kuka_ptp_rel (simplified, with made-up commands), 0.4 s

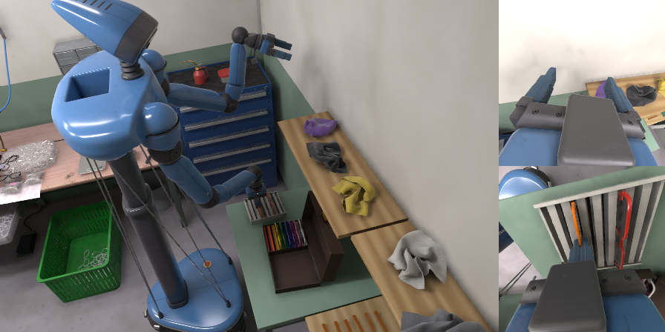R joints -37 13 65 0 -78 -52, 419 35 46, 0 0 -100, 100 -3 0, 4. L joints 13 52 116 31 -102 -7, 675 234 743, 87 -32 -37, -35 -94 0, 94. Torso joints 801. Base. Camera 167 -1257 1463, 13 74 -66, 96 -26 -9

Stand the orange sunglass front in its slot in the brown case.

R: PTP_REL {A1 0.02, A2 -0.16, A3 0.66, A4 0.00, A5 -0.50, A6 -0.02}
R: GRIP(4.9)
